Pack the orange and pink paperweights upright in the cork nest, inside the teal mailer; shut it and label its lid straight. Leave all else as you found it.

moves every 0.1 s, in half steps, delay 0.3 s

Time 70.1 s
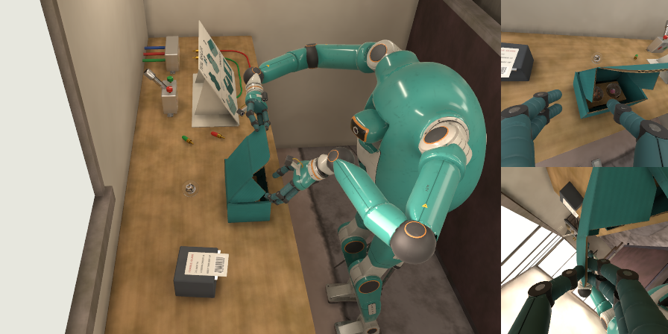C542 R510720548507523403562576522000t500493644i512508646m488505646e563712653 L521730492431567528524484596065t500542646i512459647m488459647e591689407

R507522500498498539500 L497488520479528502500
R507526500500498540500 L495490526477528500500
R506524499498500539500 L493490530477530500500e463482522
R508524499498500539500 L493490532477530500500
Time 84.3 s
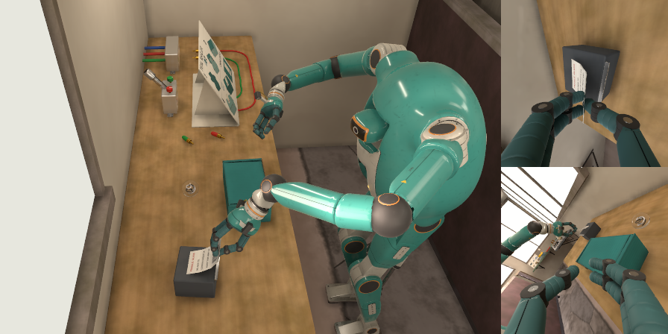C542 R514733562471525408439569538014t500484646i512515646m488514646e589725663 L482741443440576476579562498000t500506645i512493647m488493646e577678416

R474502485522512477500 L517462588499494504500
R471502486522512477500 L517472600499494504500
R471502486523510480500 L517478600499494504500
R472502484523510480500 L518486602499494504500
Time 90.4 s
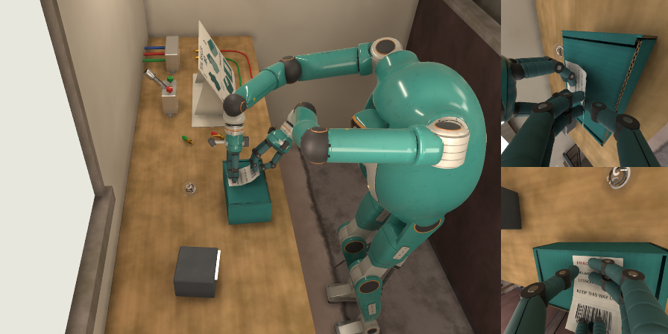C542 R490750524499593464488536592012t500484646i512513646m488513646e536699604 L509747531436568465570571510000t500506645i512493647m488493646e546683481

Rm500506503 Lt500504500i500495500m500495500
Ri500506502m500506503 Lt500511500i500491500m500491500
Rm500506502 L498500499t500512500
Ri500506502m500507502 Lt500511500m500495501
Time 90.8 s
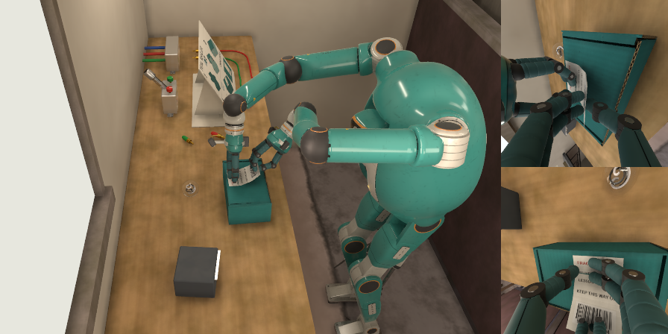C542 R491750524499593464488536592013t500484646i512514646m488514646e536699604 L509747531436568465570571510000t500508645i512491647m488491646e546683481

Lt500507500
Ri500507502 L503500500500500497500
L501500498500500490500
Rm500507503 L500500500502500481500t500501500
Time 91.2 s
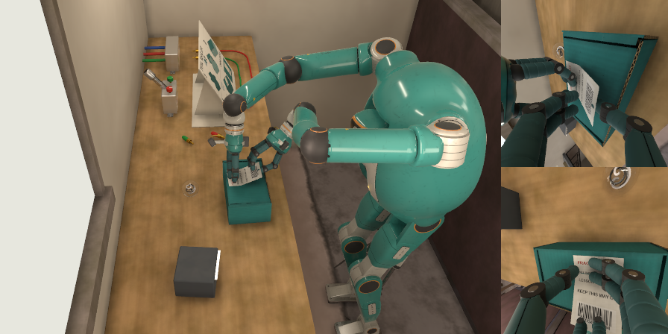C542 R491750524499593463488536592013t500484646i512514646m488514646e536699604 L509747531436568465570571510020t500521645i512483647m488483646e546683481

L497500500505500474500t500499500
Rm500507503 L497500500506500469500t500498500
L496500499504500468500t500497500
Rm500508503 L497500500504500468500
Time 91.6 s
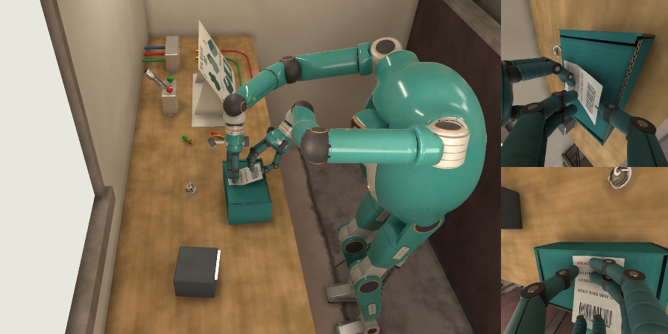C542 R491750524499593463488536592014t500484646i512515646m488514646e536699604 L509747531440572465574566510024t500524645i512482647m488482647e546683480

L502502501505500474500t500498500
L510502503503500482500
L525500504500500490500
Ri500507503 L534498505
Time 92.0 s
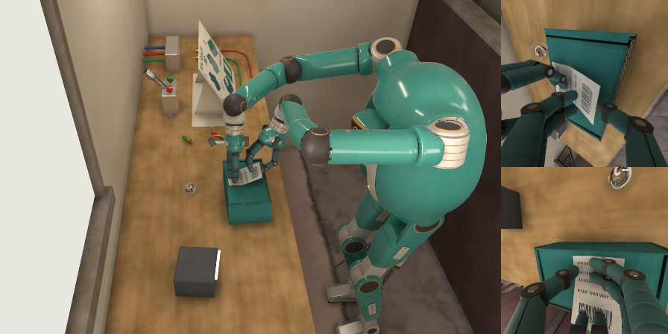C542 R491750524499593463488536592014t500484646i512515646m488514646e536699604 L508748531459585467587547512021t500521645i512482647m488482647e546682478

L520498503
L506500499
hold
Rm500508502
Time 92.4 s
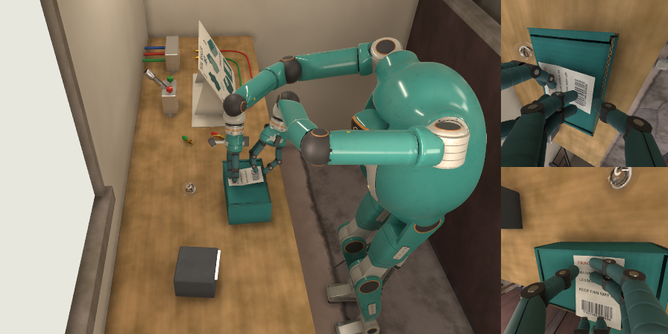C542 R491750524499593463488536592014t500484646i512515647m488515647e536699604 L513748532466589469591539513020t500519645i512482647m488482647e546683478

Ri500506502
hold
L497500500
hold
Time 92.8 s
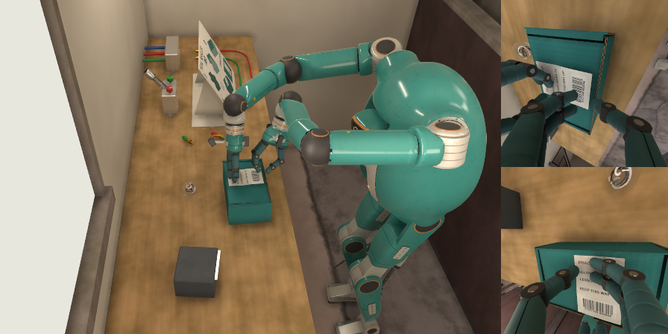C542 R491750524499593463488536592014t500484646i512515647m488515647e536699604 L514748532466589468591539513020t500519645i512482647m488482647e546683478

L497502500
hold
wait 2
R499510514 L512494481
R500506523 L526486459
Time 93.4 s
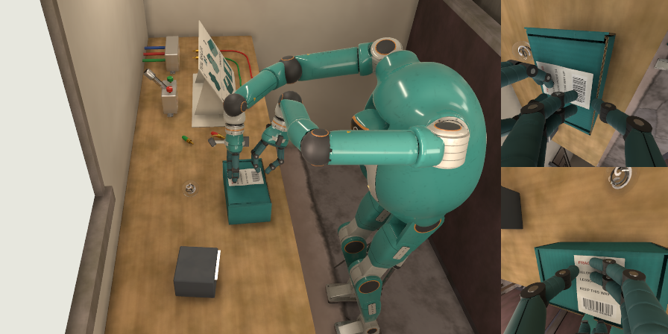C542 R491750524499593463488536592014t500484646i512515647m488515647e536699604 L514748532466589468591539513020t500519645i512482647m488482647e546683478

R506506502 L539476439
R517506470 L545472427e511468423
R533508462i500505501 L543466420e517452420
R542510477i500503501m500504502 L535458417e523450420
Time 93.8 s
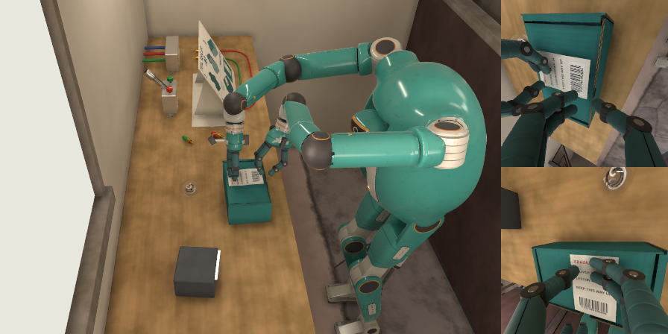C542 R491750526499593463488536592015t500484646i512515647m488516647e537699606 L518746526466589468591540513020t500519645i512482647m488482647e546682473

R542510504i500502500m500503502 L523446420
R536512529i500500499m500502502 L512440424
R522510547i500501500m500503501 L501434428
R513508552i500501500m500504501 L498436433
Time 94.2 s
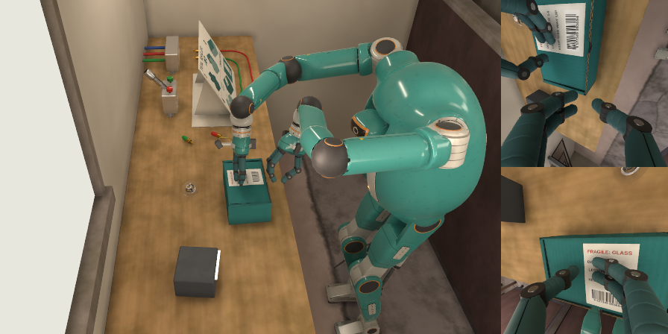C542 R496749520499593464488536593018t500484646i512519648m488518647e536700605 L526739511465588469591540513020t500519645i512482647m488482647e550673456

R526506542i500501501 L497448448
R542506521i500501501 L497466465
R540506490i500500501 L496482482
R531506466
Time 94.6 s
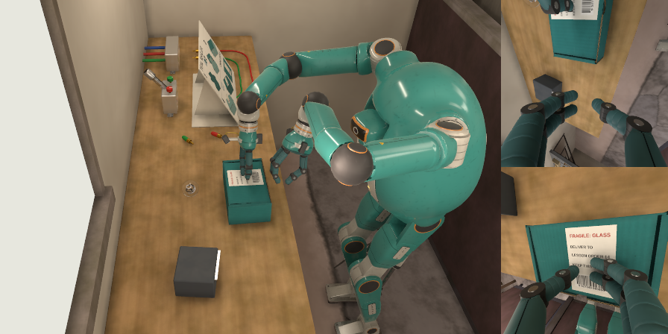C542 R502750529499593463488536592015t500484646i512517646m488515647e538701614 L527724494466589469591540513020t500519645i512482647m488482647e558664440

R522506454
R515506456i500499500 L498502499
R509506472i500499500m500503501
hold
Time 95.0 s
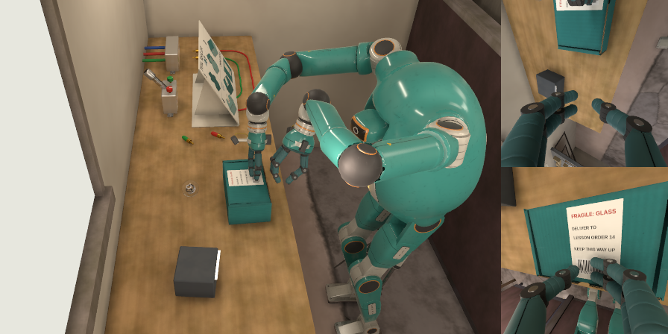C542 R509750526499593464488536592015t500484646i512516647m488516647e539702617 L527720490466589468591540513020t500519645i512482647m488482647e562661436

Ri500499499m500502501
hold
R500502500t500496500i500504500m500506501 Lt500504500i500496500m500496500
R500484500t500488500i500513500m500516501 Lt500512500i500487500m500487500
R496462502t500480500i500521500m500527500 Lt500519500i500480500m500480500
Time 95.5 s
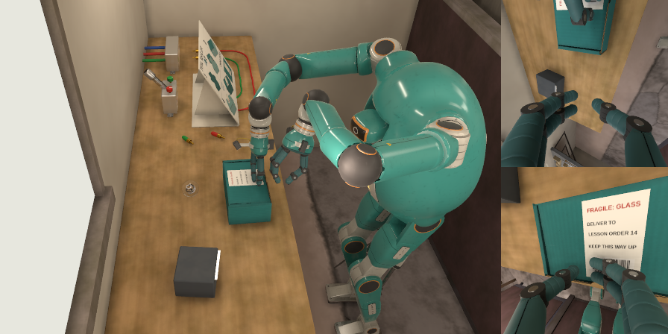C542 R510751521499593464488536593015t500484646i512515647m488516647e538702612 L527720490466589468591540513020t500519645i512482647m488482647e562661436

R482444514t500482500i500519500m500521499 Li500484500
R466438525m500509499
R451440535m500500499
R441446541
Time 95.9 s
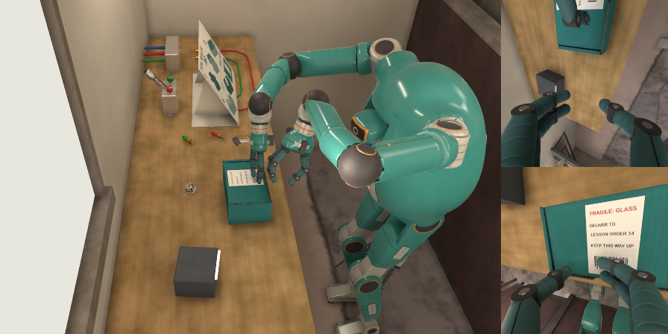C542 R510745522499593464488536593046t500469646i512529647m488535648e537700612 L527720490466589468591540513048t500533646i512468647m488468647e562661436

R438448546
R440452543
R453462532
R468474523
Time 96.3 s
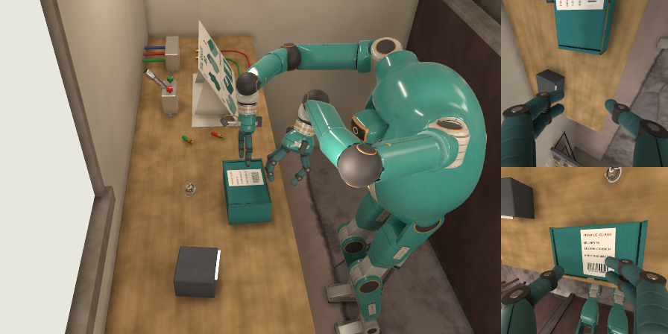C542 R500734529499593464488536592059t500462646i512537647m488539646e537692614 L527720490466589468591540513059t500539645i512463647m488462647e562661436

R483486512
hold
hold
hold
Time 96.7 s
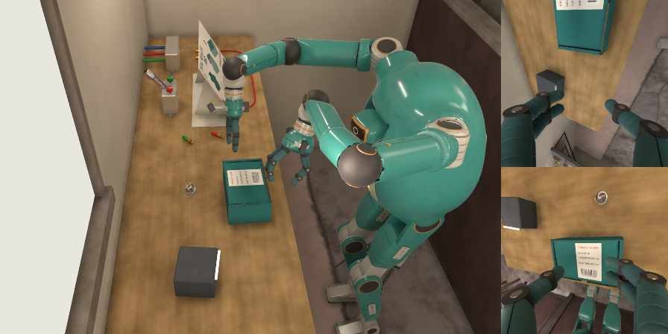C542 R490725536499593464488536592059t500461646i512538647m488538646e536687614 L527720490466589468591540513059t500539645i512462647m488462647e562661436

hold
hold
L502500501
hold
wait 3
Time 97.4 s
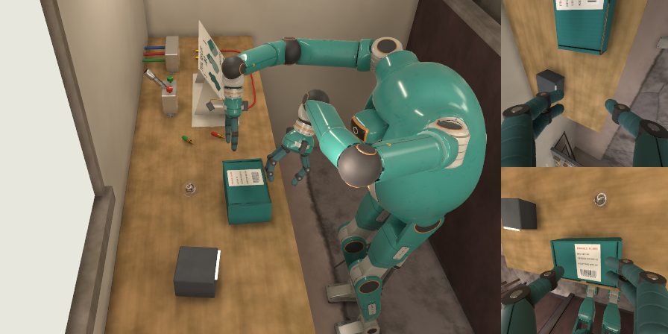C542 R490725536499593464488536592059t500461646i512538647m488538646e536687614 L527720490466589468591539513059t500539645i512462647m488462647e562661436

hold
hold
hold
hold
